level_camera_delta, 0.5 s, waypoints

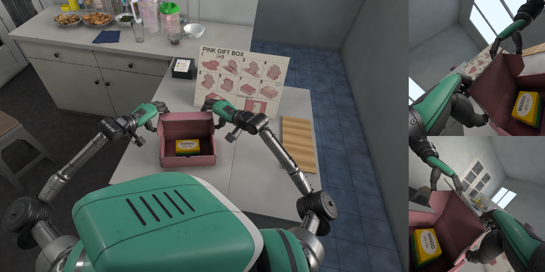R 38 691 673, -39 84 39, -61 -55 58, 65, tips 14 7 124, 21 86 125, 4 87 125, -12 87 121, -27 90 109. L -155 693 659, 33 84 43, -52 54 -66, 64, tips 15 -7 124, 21 -86 125, 4 -86 125, -13 -87 122, -27 -89 109. Base. Camera 1672, 2 76 64, 100 -2 0

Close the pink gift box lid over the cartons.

R491501498500500500499t501501500i500500500m500500500r500500500l500500500 L521501499500500500499t500500500i500500500m500500500r500500500l500499500
